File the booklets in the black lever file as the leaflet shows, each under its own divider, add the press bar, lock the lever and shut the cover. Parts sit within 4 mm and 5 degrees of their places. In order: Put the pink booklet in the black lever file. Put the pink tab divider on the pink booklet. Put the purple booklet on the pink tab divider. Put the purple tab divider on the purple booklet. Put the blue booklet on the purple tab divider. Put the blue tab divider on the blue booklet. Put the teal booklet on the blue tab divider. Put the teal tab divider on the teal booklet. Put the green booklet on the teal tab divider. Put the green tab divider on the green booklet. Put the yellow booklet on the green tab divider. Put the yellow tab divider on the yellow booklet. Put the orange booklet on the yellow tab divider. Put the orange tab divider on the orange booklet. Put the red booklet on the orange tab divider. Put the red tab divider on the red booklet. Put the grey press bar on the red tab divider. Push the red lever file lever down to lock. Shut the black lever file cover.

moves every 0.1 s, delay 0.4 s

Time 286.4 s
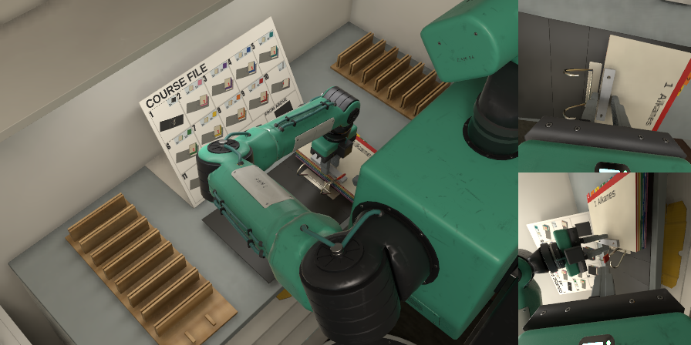C553 R556779457440550562535587464000e644734494 L543793479500600499573500569022e483711413

R474500521e489492511 L474497454521484496500
R479501520e490491511 L474498453522483495500
R488505512 L476497454522483495500
R497510503 L477498453522483496500
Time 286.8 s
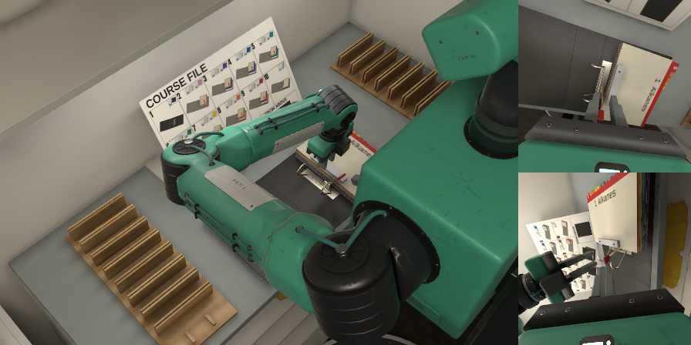C553 R552779459440550562535587464000e642733496 L537781468501598519562485577020e463708399

R506514493 L478502453522483496500
R511516487 L480506452522482496500
R512516486 L483512452522482496500
R511515488 L486517453522483496500
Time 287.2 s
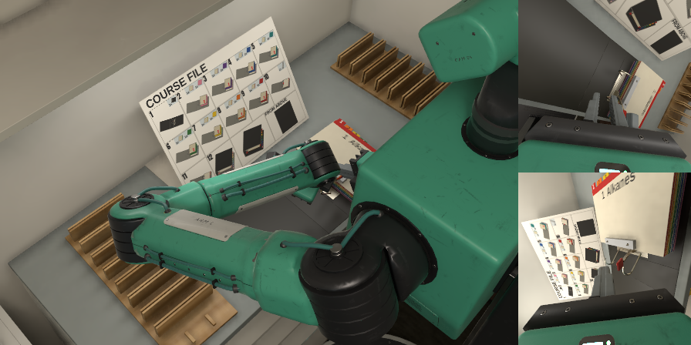C553 R545781467440550562535587464000e639732498 L526780450499587548541456580020e448717371

R509515490 L489522452522483497500
R508516491 L490524450522483497500e524523429
R507517493 L491523452521484497500e524517442
R506519495e498505496 L492521456520485497500e522513455
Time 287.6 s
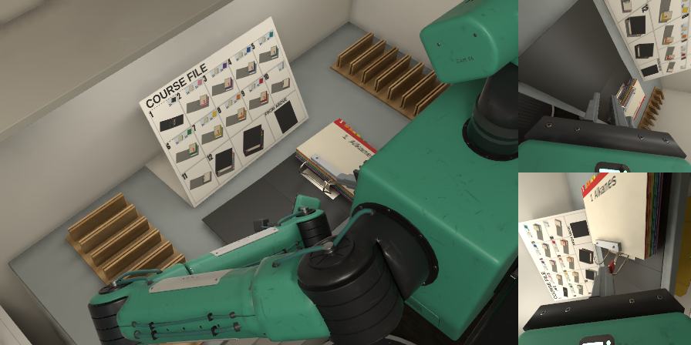C553 R549787462440550562535587464000e641735494 L518783430489569572518430569020e449731337

R504519496e497504497 L495517465516488498500
R502515498e497504497 L497511475511492499500
R502509499 L499505487506496499500
hold
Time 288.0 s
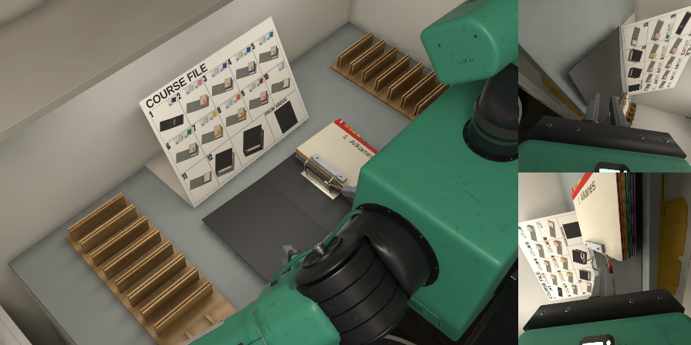C553 R552794459440550562535587464000e641738492 L513793410473545585500412547020e458739312

R501502500499500500500
hold
hold
hold
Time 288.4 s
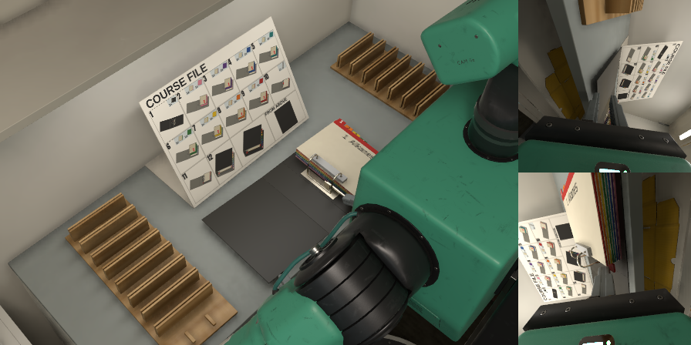C553 R552799458440549563535587465000e640739491 L512797401465534587493406534020e461740307

hold
L501500501
hold
L501500501
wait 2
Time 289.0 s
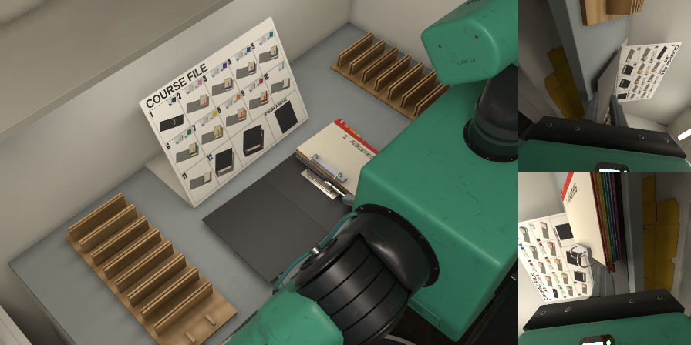C553 R552799458439549562534587464000e641739491 L511797402465534587493406534020e461741307

hold
R509490492 L495505501
R518478487 L490511502499500501500
R528468498 L489512503
R534464515e531465517 L491510503500501501500
R535466530500500500500 L493506508
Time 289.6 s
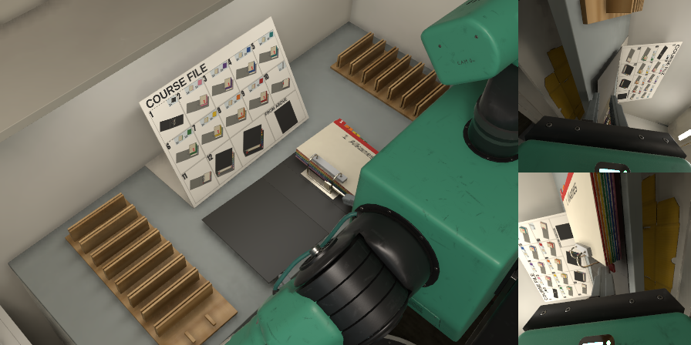C553 R552799458439549562534587464000e641739491 L511798402465534587493406534020e461741307

R533471540499500500540 L494503513
R533476545497500498500 L494500514
R533479546495499496500 L494498514500500501496
R531484547492498494500 L497492512502501506500
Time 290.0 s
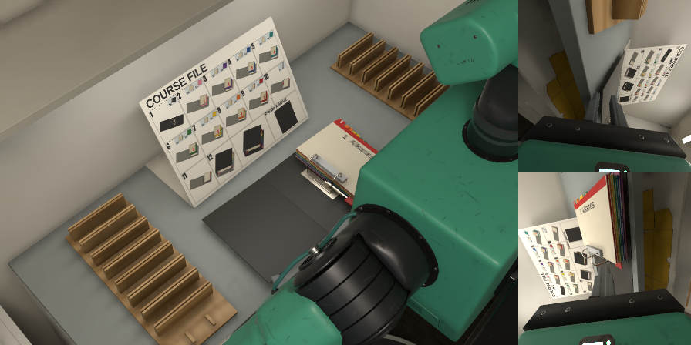C553 R563788458440550562535586464000e650732494 L507802403465534587495406534020e460740308

R531488548490498493500 L502484510503502511496
R532491548488498491500 L511472514501503516500e500505515
R531493547487497490500 L521464522498504520500e503509525
R530493547487497490500 L529463530493504522500e508514534
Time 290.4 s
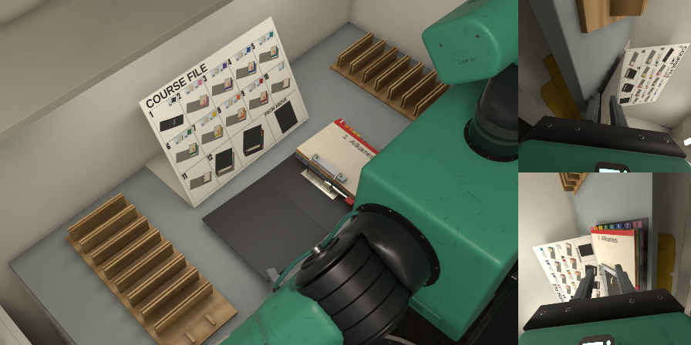C553 R577778476441555559538584460040e669705500 L505802409465534587495406534016e460740311

R529493545487497491500 L534467536489505522506e513518542
R524493537490498493500 L538475538486506522500e517520550
R517494526493499495500 L540484538485507521504e521518554
R508497513 L537492536485508520500e522514553
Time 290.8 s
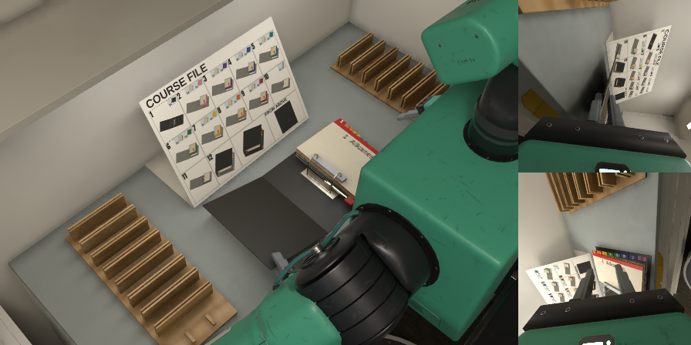C553 R590774497447571547549570449040e686675494 L509792416463525589517407533012e460743317

R502499503498500499500 L532498530486508519500e521509548
R500499498 L525500523489507516500
R501499497500500500500 L519499517492505512505
L513497511494504508500
